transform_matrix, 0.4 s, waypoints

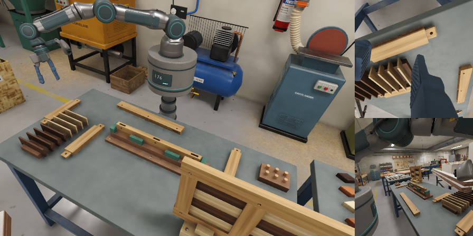R 576 -453 930, 4 39 -92, -78 59 21, 60. Base. Camera 1276 507 1535, -74 -24 -63, -39 92 10
matrix: -0.621 -0.783 0.044 0.576 -0.712 0.586 0.387 -0.453 -0.329 0.209 -0.921 0.930; gripper: 0.060
base: 0.000 0.000 0.000

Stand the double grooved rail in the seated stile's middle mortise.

matrix: -0.873 -0.462 0.159 0.612 -0.424 0.878 0.223 -0.411 -0.242 0.127 -0.962 0.886
